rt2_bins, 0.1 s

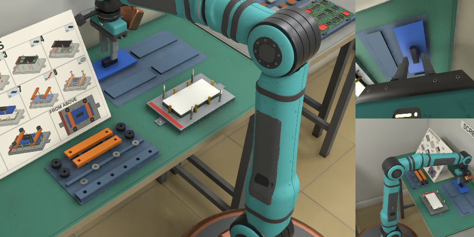R 661 126 58, 0 0 -100, 99 14 0, 34. Camera -451 742 984, 57 -46 -68, -58 -81 6

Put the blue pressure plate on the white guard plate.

0 128 128 120 128 128 128 176
